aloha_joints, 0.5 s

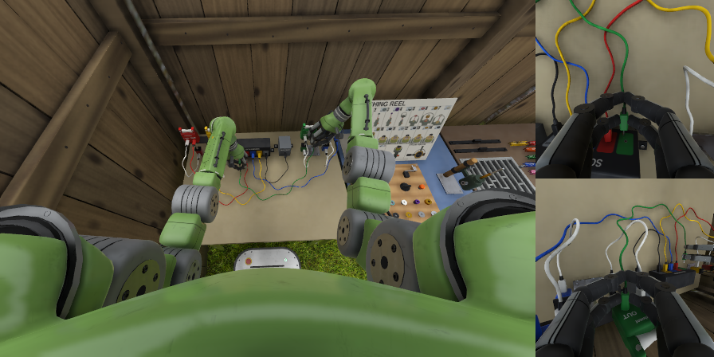R joints 15 24 53 15 72 -130 -57, 591 -226 165, -8 45 -89, -3 89 45, 0, tips 19 -4 145, 18 6 147, -18 11 146, -18 -11 146. L joints -6 3 58 26 40 -107 -51, 552 118 52, -3 -10 -99, 1 99 -10, 0, tips 18 4 147, 18 -5 146, -18 -11 145, -18 10 145. Torso joints 784. Base. Camera 98 -3 810, 44 -2 -90, -4 -100 0
[-0.111, 0.061, 1.013, 0.451, 0.694, -1.861, -0.887, 0.00, 0.018, 0.004, 0.147, 0.018, -0.005, 0.146, -0.018, -0.011, 0.145, -0.018, 0.010, 0.145, 0.259, 0.423, 0.928, 0.261, 1.254, -2.266, -1.002, 0.00, 0.019, -0.004, 0.145, 0.018, 0.006, 0.147, -0.018, 0.011, 0.146, -0.018, -0.011, 0.146, 0.784, 0.000, 0.000, 0.000]

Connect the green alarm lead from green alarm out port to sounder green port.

[-0.099, 0.077, 0.986, 0.447, 0.686, -1.843, -0.909, 0.00, 0.018, -0.036, 0.113, 0.018, 0.046, 0.096, -0.018, 0.038, 0.101, -0.018, -0.039, 0.101, 0.269, 0.413, 0.966, 0.248, 1.276, -2.292, -0.988, 0.15, 0.019, -0.018, 0.146, 0.018, 0.017, 0.147, -0.018, 0.018, 0.147, -0.018, -0.018, 0.147, 0.784, 0.000, 0.000, 0.000]
